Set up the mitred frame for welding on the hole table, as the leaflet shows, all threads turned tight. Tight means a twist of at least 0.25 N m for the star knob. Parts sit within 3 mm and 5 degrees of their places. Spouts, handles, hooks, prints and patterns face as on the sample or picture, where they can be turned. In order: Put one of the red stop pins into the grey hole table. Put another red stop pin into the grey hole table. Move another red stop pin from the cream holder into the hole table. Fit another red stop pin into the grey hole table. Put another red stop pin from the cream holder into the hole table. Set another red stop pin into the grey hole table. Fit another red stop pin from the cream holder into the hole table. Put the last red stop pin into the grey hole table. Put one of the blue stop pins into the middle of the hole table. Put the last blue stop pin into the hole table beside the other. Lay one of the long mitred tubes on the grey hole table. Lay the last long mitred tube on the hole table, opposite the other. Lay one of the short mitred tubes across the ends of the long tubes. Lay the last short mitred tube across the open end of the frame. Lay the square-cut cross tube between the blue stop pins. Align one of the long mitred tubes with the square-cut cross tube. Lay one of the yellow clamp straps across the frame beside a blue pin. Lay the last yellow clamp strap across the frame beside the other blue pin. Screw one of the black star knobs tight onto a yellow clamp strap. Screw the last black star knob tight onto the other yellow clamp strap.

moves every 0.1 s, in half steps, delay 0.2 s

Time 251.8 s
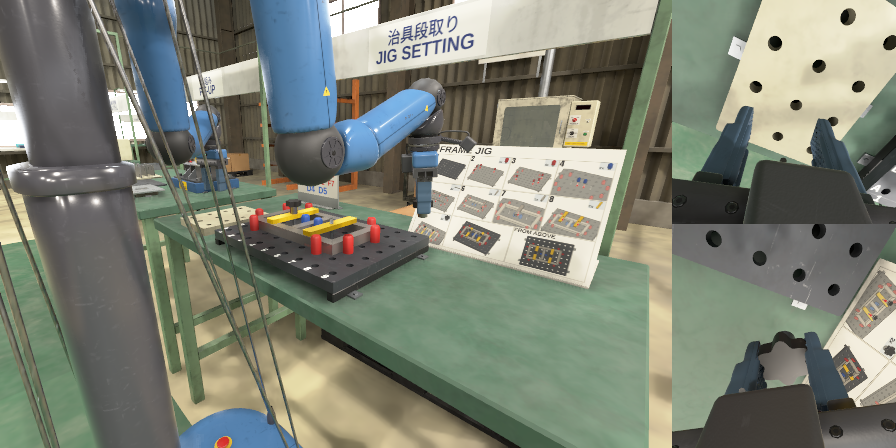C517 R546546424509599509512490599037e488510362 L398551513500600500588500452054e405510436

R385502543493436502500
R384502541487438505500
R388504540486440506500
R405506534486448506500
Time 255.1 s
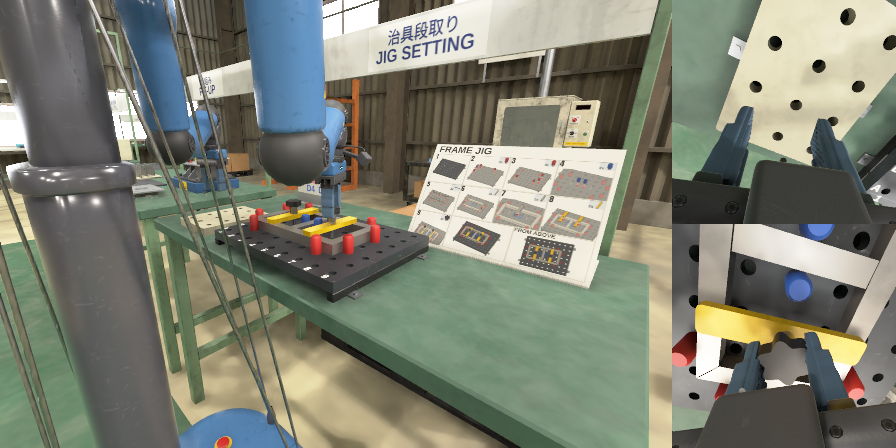C517 R497554441500600500541500591037e484510363 L398551513500600500588500452054e405510436

R499502501503608500500
R499502501503608500500
R499502501501608499500
R499502501501608499500
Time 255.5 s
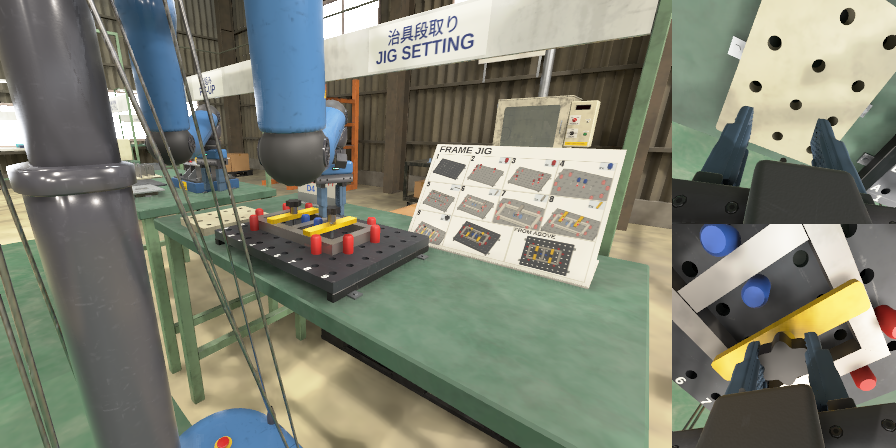C517 R497554441500600500594500533037e484510363 L398551513500600500588500452054e405510436

R499502501501608499500
R499502501501606499500
R499502501501606499500
R499502501501608499500
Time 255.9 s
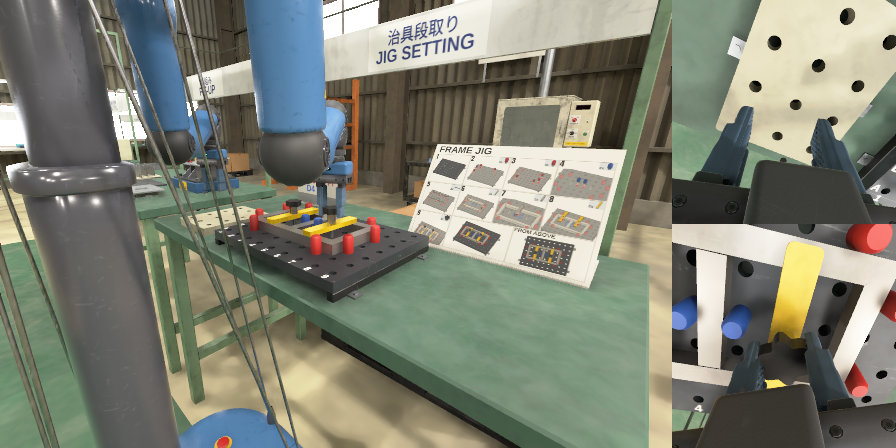C517 R497554441500600500589500454037e484510363 L398551513500600500588500452054e405510436

R499502501501608499500
R499502501501608499500
R499502501501606499500
R499502501500608500500
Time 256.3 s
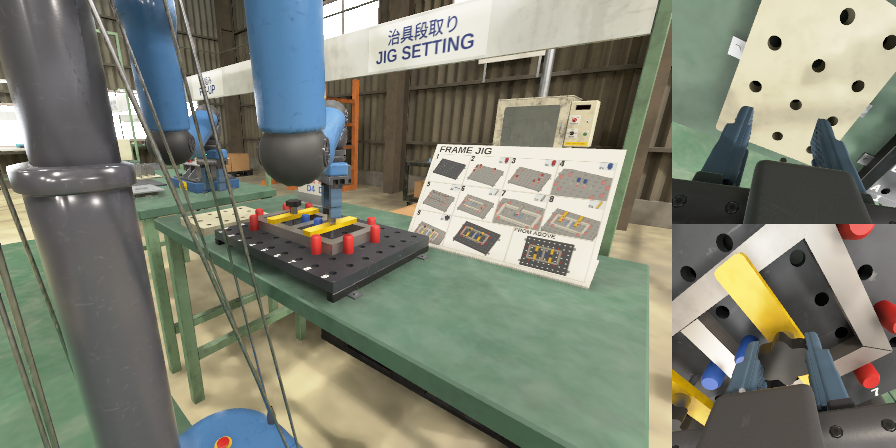C517 R497554441500600500529500404037e484510363 L398551513500600500588500452054e405510436

R499502501500608500500
R499502501501608499500
R499502501501608499500
R500502500500606500500
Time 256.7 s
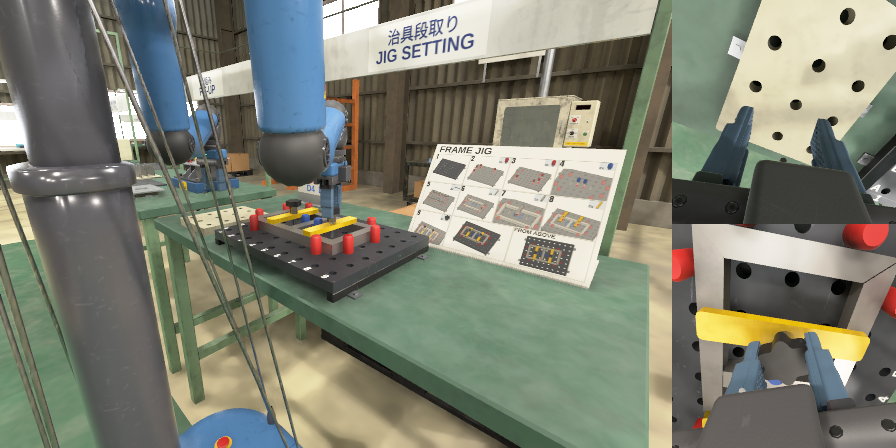C517 R497554441500600500451500413037e484510363 L398551513500600500588500452054e405510436

R500502500500596500500
R500502500501582499500
R500502500500550500500
hold
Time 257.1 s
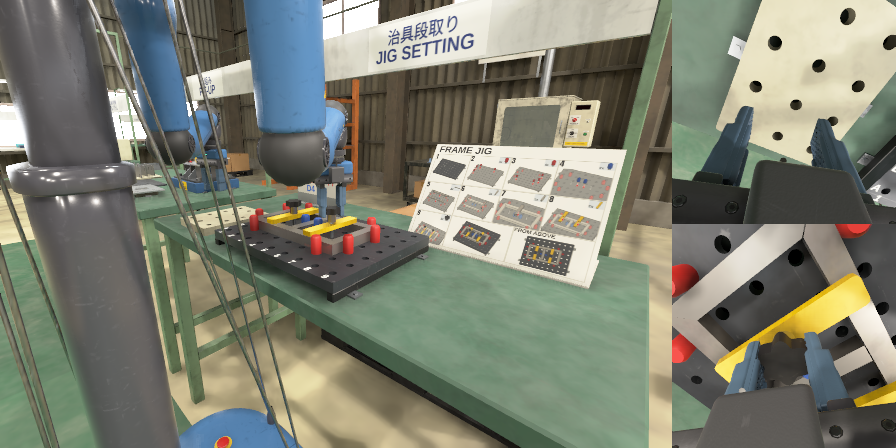C517 R497554441500600500404500471037e484510363 L398551513500600500588500452054e405510436

hold
hold
R499502501500500500514
hold
hold
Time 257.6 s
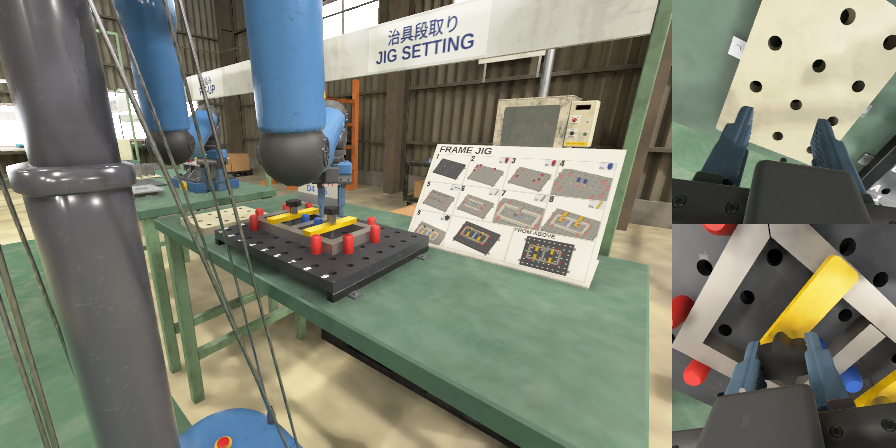C517 R497554441500600500400500493037e484510363 L398551513500600500588500452054e405510436

R500502500
hold
hold
R500498500501482499500
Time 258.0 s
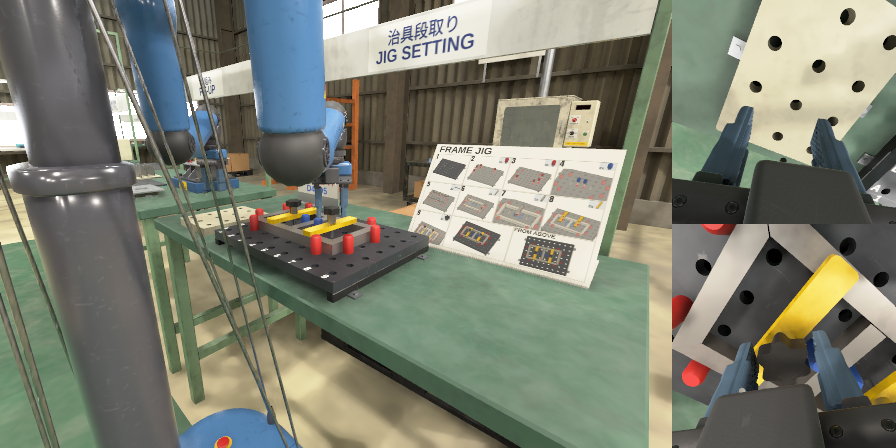C517 R497555441500600500400500493051e484510363 L398551513500600500588500452054e405510436

R500498500501452499500
R500498500500424500500
R500500500499408501500
R500500500500400500500
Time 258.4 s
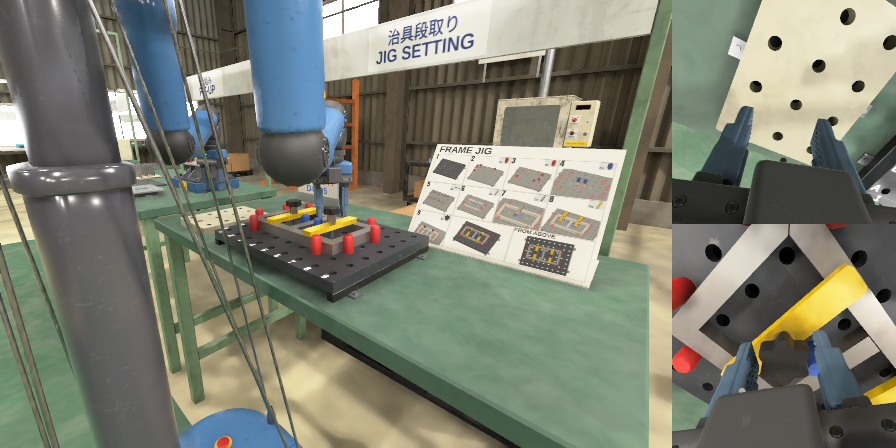C517 R497555441501600501405501469051e484510363 L398551513500600500588500452054e405510436

R500500500500400500500
R499500499499400499500
R499500499499398499500
R500500500500398500500
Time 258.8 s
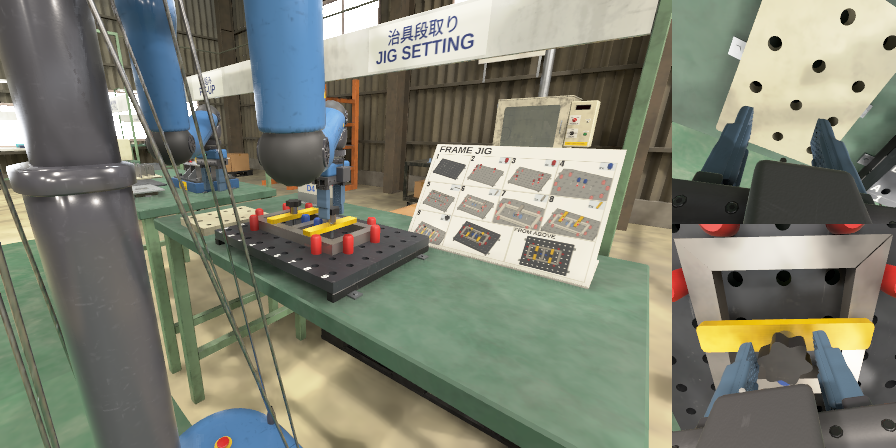C517 R497555441500600501452501412051e484510363 L398551513500600500588500452054e405510436

R500498500500398500500
R500498500500398500500
R500500500500396500500
R500500500500398500500
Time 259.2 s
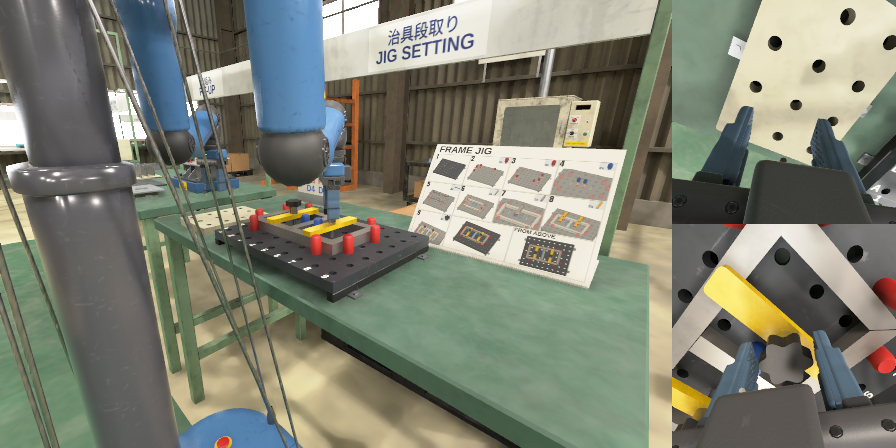C517 R496554441500600501527501404051e484510363 L398551513500600500588500452054e405510436

R500500500500400500500
R500500500499398499500
R500500500499398499500
R500500500500398500500
